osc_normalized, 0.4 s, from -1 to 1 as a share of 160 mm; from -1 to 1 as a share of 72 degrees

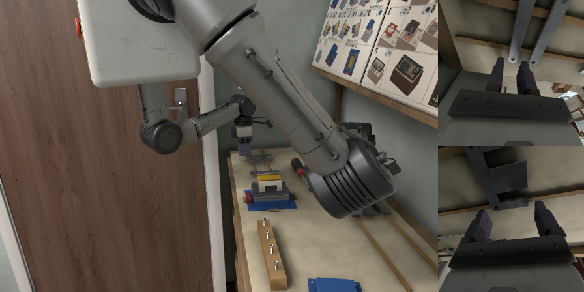R 466 -90 45, 0 0 -100, -31 -95 0, 77. L 373 360 43, 0 1 -100, -30 -95 0, 26. Base. Camera -71 -700 489, 29 89 -34, 94 -33 -5

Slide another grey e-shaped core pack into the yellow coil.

[0.000, 0.006, -0.032, 0.000, 0.000, 0.000, -0.64, 0.000, 0.000, 0.000, 0.000, 0.000, 0.000, 0.45, 0.000, 0.000, 0.000]
